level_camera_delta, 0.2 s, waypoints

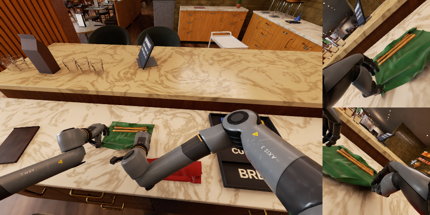R -93 591 326, 3 96 29, 8 -29 95, 0, tips 16 39 124, 24 51 125, 6 51 125, -13 48 121. L -302 601 358, 0 100 6, -9 6 -99, 37, tips 16 -19 123, 26 -74 124, 6 -73 124, -15 -73 121. Base. Head 6 46. Camera 644, 0 72 70, 100 0 0

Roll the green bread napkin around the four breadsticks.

R500500500500500500501t504527488i499484493m500492496r499501500 L500504500497500500499t501499500i500501500m500500500r500500500 B500500500
